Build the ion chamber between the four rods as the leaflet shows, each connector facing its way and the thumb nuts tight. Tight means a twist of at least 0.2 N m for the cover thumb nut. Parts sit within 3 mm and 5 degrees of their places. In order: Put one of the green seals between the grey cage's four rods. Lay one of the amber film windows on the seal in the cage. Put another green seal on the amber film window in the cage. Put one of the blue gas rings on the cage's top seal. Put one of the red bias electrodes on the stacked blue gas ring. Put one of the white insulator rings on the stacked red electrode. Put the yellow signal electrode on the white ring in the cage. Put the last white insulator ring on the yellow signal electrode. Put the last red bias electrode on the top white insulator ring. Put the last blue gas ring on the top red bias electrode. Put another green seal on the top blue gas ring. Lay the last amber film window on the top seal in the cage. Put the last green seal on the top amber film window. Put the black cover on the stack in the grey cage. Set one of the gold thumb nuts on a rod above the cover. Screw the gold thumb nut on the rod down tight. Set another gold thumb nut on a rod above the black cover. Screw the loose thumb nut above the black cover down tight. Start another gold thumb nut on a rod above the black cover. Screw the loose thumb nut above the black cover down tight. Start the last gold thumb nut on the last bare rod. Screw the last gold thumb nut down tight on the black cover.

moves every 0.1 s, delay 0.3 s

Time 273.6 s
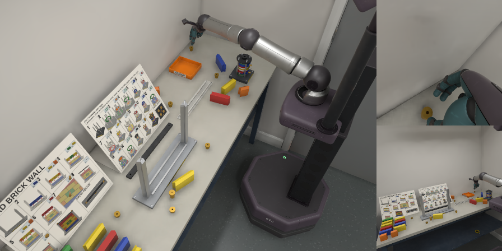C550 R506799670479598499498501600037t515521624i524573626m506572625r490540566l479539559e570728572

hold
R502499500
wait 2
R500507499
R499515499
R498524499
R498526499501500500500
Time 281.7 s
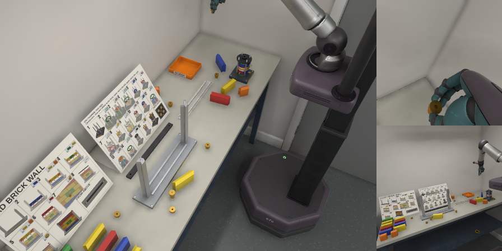C550 R533733650479598500498500600016t514529624i524560625m506559625r489543556l478542551e578642551

R501470499e499472501
R501470500e499472501
R501471500e499472501
R501474500e498474502
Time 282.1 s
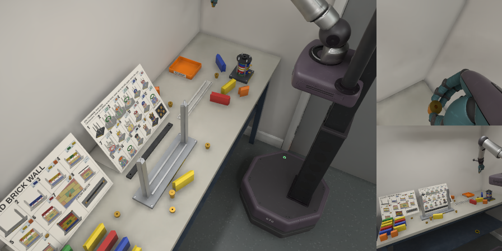C550 R533724650479598500498500600016t514529624i524560625m506559625r489543556l478542551e578633551

R502479500e498477502
R502484500e498483502
hold
Ri498486495m500494498
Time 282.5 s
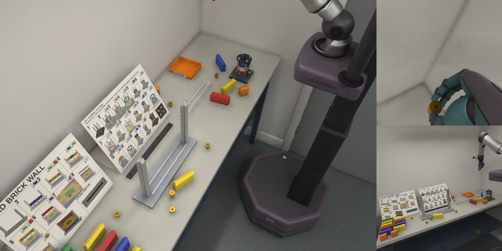C550 R532715650479598500498500600016t514529624i524560625m506559625r489543556l478542551e577624551

hold
R501497499
hold
hold
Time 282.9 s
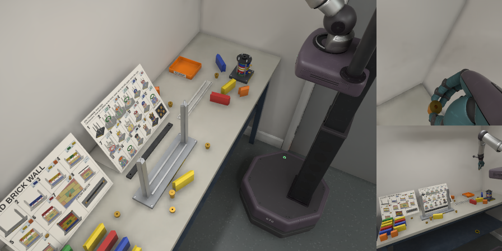C550 R533713650479598500498500600016t514529624i524560625m506559625r489543556l478542551e577620551

hold
hold
B504495500
B513485500
B523473500
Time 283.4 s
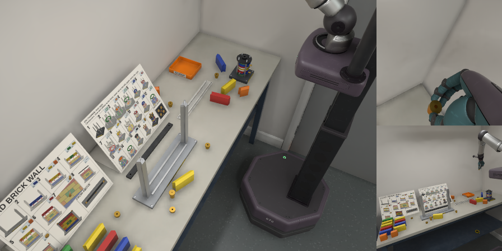C550 R533712650479598500498500600016t514529624i524560625m506559625r489543556l478542551e577620551

R501502506 B530466500
Rt504519494i497486494 B529467500
B522475500
B510488500
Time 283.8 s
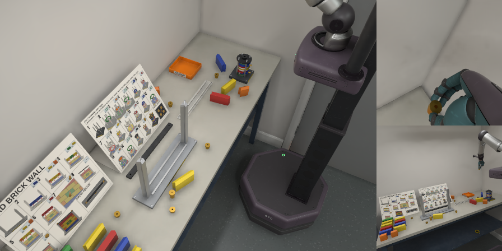C550 R531712656479598500498499600016t514529624i524560625m506559625r489543556l478542551e576620558

hold
hold
hold
hold
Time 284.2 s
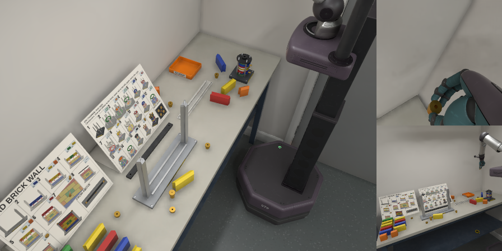C550 R529713674479598499498500600016t515529624i524560625m506559625r489543556l478542551e574619572

hold
hold
hold
hold
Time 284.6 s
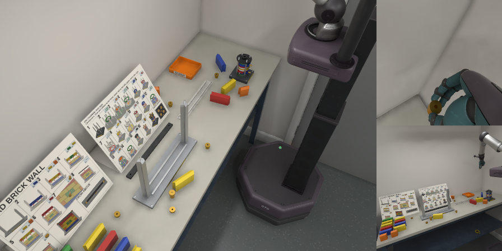C550 R529712671479598500498500600016t515529624i524560625m506559625r489543556l478542551e573620572

hold
hold
R502506490500496500500
R502513478500493500500
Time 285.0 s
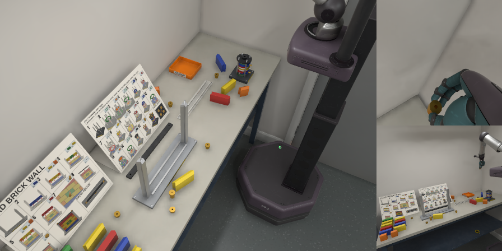C550 R529712671479598500498500600016t515529624i524560625m506559625r489543556l478542551e573620572

R503522463500488500500
R504529453500484500500
R505535445500481500500
R508539442500480500500
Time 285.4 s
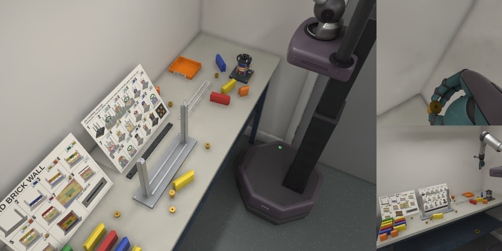C550 R529715668479598499494500600016t515529624i524560625m506559625r489543556l478542551e574618572

R511541440500479500500
R514541440500478500500
R518542441499478500500
R522541444499478501500
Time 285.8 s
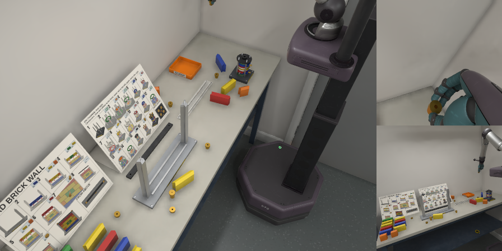C550 R530726651480598495475500597016t515529624i524560625m506559625r489543556l478542551e581613574

R528542447499478501500
R533542451499478501500
R540542456499478501500
R546541461499478501500
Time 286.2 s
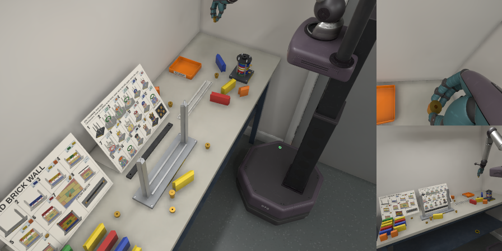C550 R536739633482598491453500588016t515529624i524560625m506559625r489543556l478542551e590611585

R551541465499478501500
R553541469499479501500e530534546
R551540472499480501500e528537542
R546538475499481500500e525538537
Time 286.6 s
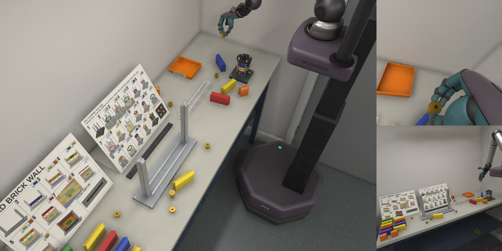C550 R548753620485598487434500575016t515529624i524560625m506559625r489543556l478542551e599617600

R536535481500484500500t504520494i497485494
R526530486500488500500
R516520491500492500500
R509511495
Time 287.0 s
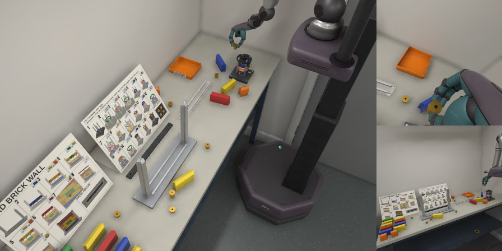C550 R563765611488598483419500559016t515529624i524560625m506559625r489543556l478542551e608628614

hold
hold
hold
hold
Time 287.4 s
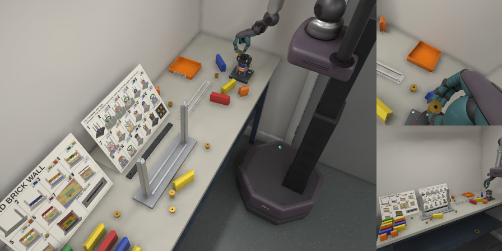C550 R568772608489598482415500552016t516529624i524560625m506558625r489543556l478542551e612636619

R501503500
R500506501501500500500
R500508501502500500500
R500509501
R500508501502500501500
R500506500
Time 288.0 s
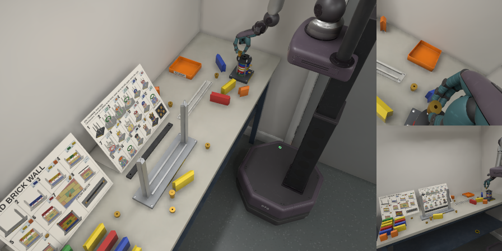C550 R568773609490598482414500552016t516529624i524560625m506558625r489543556l478542551e612637620

R501505499
R501505499
hold
hold
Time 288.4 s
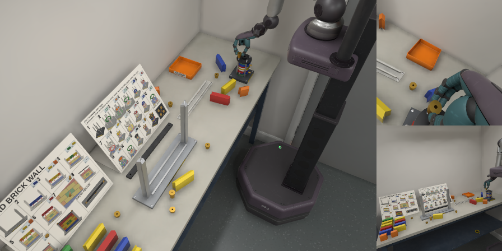C550 R568775609489598484414499552016t516529624i524560625m506558625r489543556l478542551e610640621

hold
hold
R501503499
R500506499t502515496i498489496m500497499
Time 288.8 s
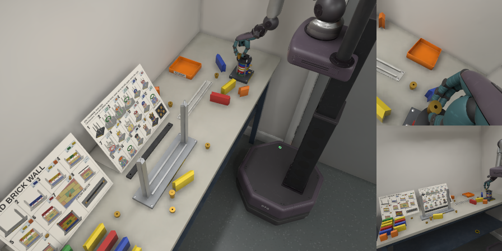C550 R568777609489598484414498552016t516529624i524560625m506558625r489543556l478542551e609641621

Rt501505499i499496499m500499500
Rt500499500i500501500m500501500
Rt500497500i500503500m500503500
R501500500t500496500i500505500m500505500
Rt500493500i500509500m500512500r500500503l501498504
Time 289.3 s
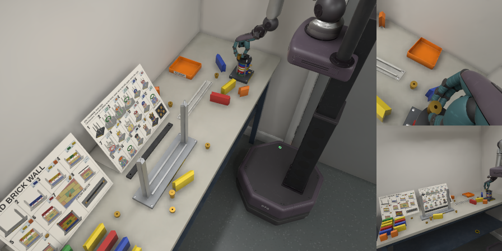C550 R568778609489598484414498552017t515528624i524560625m506559626r489543556l478542551e609643622

Rt500497500i500507500m500509500r500499504l500499503
Rt500499500r500498507l501498506
R501499499t500503500i500500501m500500499r500499504l500500503
R501497498503500498500i500499500m500499500r500501503l500500503
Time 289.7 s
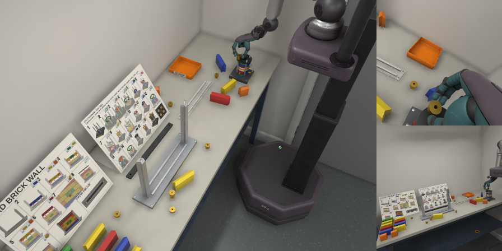C550 R568778609489598484414498552028t515523624i524566625m506565626r489542557l478541552e609643622

R500494498506500496500r500500502l500500502
R500492497509500494500
R499490496511500493500r500500502
R500492495510500493500r500500502l501500501
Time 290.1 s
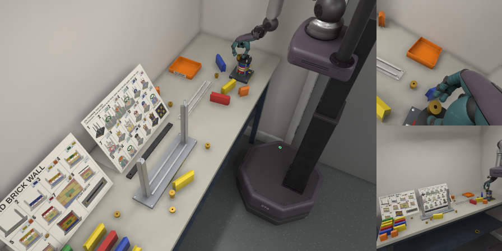C550 R568778609489598485414499552032t515524624i524570626m506570625r490541563l478540557e609643622

R500493495509500494500
R501496496506500496500r500499501
hold
R501499499502500499500
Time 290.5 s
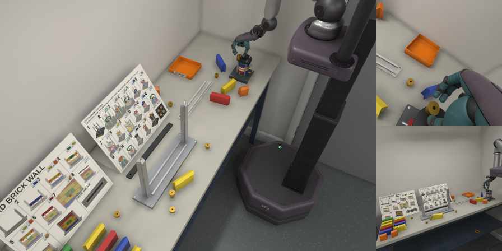C550 R568776609496600495414499552030t515524624i524569625m506570625r490541565l478539559e599639615

hold
hold
hold
R502499499500493500500
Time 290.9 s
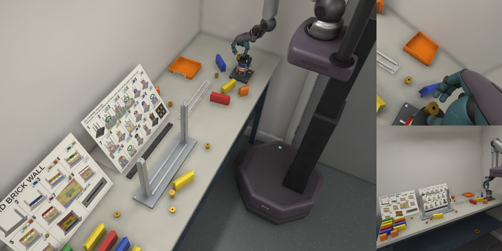C550 R568775608499600500414500552030t515524624i524569625m506570625r490540566l479539559e594637612

R503499498500485500500
R502499499500470500500
R501500499500458500500e543499523
R501500500500453500500
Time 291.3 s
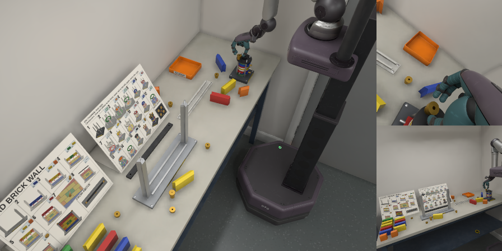C550 R568775608500600500414500551030t515524624i524569625m506570625r490540566l479539559e594637611

R503500501500454500500
R503499503501457500500e538504517
R503500504501459500500e507501503
R502500503501458500500e479500491
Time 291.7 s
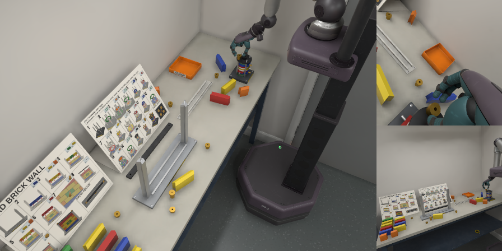C550 R567775607500600499401500516030t515524624i524569625m506570625r490540566l479539559e603637617

R501500501500450500500
R502500499500441499500
R503500498500432498500
R504500498500426498500
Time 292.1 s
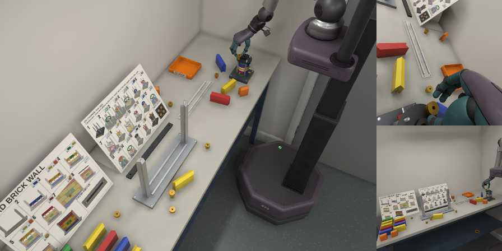C550 R568775609499600501404499471030t515524624i524569625m506570625r490540566l479539559e609637619

R503502499500434498500
R503505500500447498500
R502506500500466499500
hold
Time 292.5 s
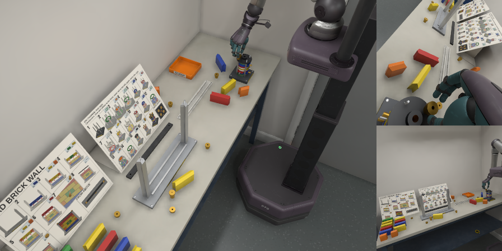C550 R567775608498600501442500418030t515524624i524569625m506570625r490540566l479539559e593639612

hold
hold
hold
hold
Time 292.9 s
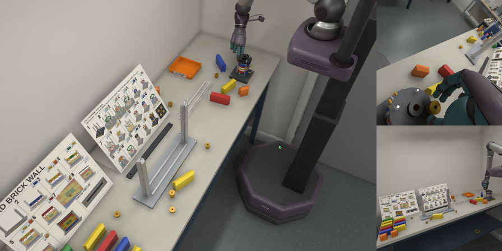C550 R568777608499600500485500401030t515524624i524569625m506570625r490540566l479539559e583644607

R501502500t500502500i500499500m500499500
R502503500t500508499i500497500m500496499r500500498l500500499
R502503500t500505500i500496500m500495500r501500500l500499500e502504504
R502502500t500504500i500495500m500495500
Rt500503500i500495500m500496500r500500501l500500501
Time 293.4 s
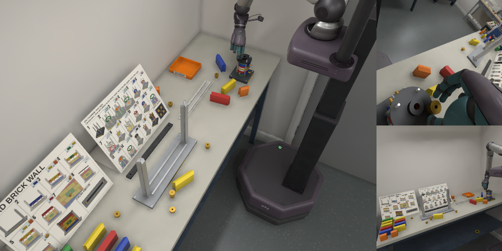C550 R568777608500600500487500401030t515525624i524569625m506569625r490540566l479539559e582644606

Rt500503500i500495500m501500500
Rt500498500i500495500m500501500
Rt500505499i499498499m500496499r500500499
Rt501513496i499495498m499492497r500500497l501500497
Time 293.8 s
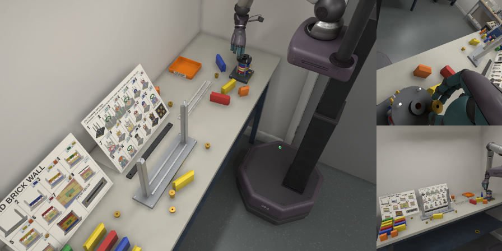C550 R568778609499600500487500401020t515530624i524564625m506565626r491540566l479539559e583645607

R501500500500501500500t501515495i499494497m500492497
R501500500500509500500t501514496i499492498m500492497r500500497
R501499500500520500500r500500497l501500497
R501499499500536500500m499491497r500500497
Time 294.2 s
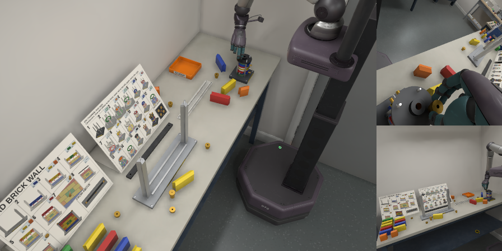C550 R568778609500600500487500401017t515531624i524562625m506564625r490540564l479539558e583645607

R501500499500548500500t501514496r500500497e533489520
R501500499500557500500t501515496r500500497l500500498
R501500499500561500500t501516495l500500498
R501500500500561500500r500501498l500501498
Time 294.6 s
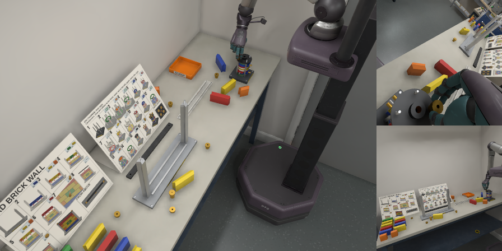C550 R568778608500600500465500406016t515531624i524561625m506564625r490540561l479539555e586644609

R501500500500559500500t501517494i498493497e571500533
R501499500500553500500t501519493i498492497m500491496r500501499l500501499
R502499499499545500500t501521493i498491497m500491496r499501499l500501499
R501499498499541500500
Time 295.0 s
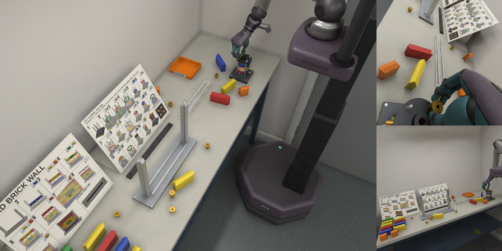C550 R568778608499600500416500446016t516531624i524561625m506563625r490540558l479540552e599640616

R501500498499541500500t500520493r499501499l500501499
R500500499500546499500m499490496r500501499
R500500500501552499500
R501500500501558499500
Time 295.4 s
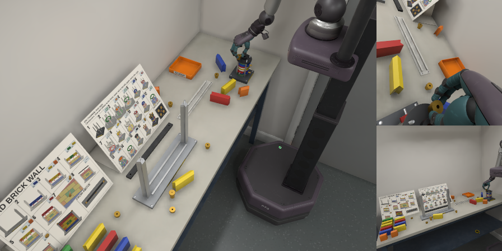C550 R568778608499600499400499493016t515531624i523560625m506563625r490541557l478541551e615642623

R501499501502561499500e448505474
R502500501502563499500t504521493i499493498r500501499
R502500501502563499500
R502500500502564499500e461506475
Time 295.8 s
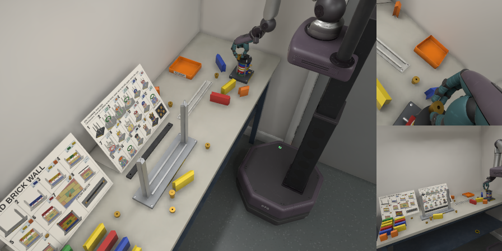C550 R567778607499600498411500546016t513531624i523559625m506563625r490542556l478542551e602641618

R502500500501564499500
R501500500501564499500
R501500500500564499500e483508489
R501500500500564499500
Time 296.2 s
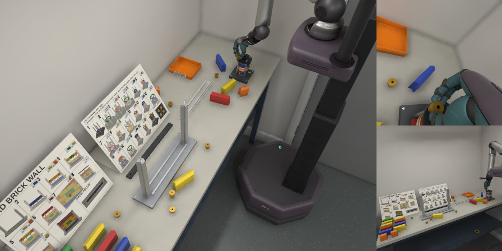C550 R567778608499600499459500591016t514531624i524560625m506563625r490543556l478542551e589643611

R501500500500564500500
R501500500500564500500e503516509
R501500499500564500500
R501500500499564500500
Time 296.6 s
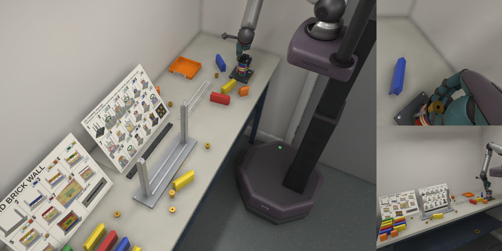C550 R567778608500600500526500597016t515531624i524560625m506563625r490543556l478542551e582645607

R501500500499564500500
R501500500499564500500
R501500500499563500500
R501500500499563500500
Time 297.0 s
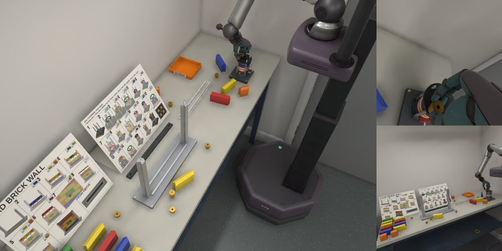C550 R567778609499600501581500559016t515531624i524560625m506563625r490543556l478542551e584650610

R501500500499563500500
R501500500499560500500
R501500500499551500500
R501500500500539500500t501512496i499495498m500494497
